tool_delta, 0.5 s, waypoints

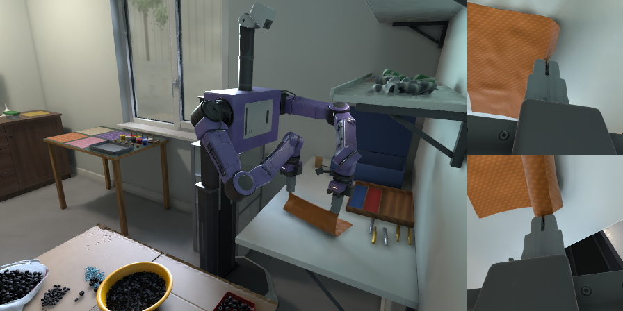R 261 544 1126, 4 100 -6, -78 0 -62, 2. L 395 538 945, -4 100 4, -74 0 -67, 2. Base. Camera 651, 1 33 94, 100 -2 0

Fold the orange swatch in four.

R501424524497498463502 L509421526497500536498 B500500500
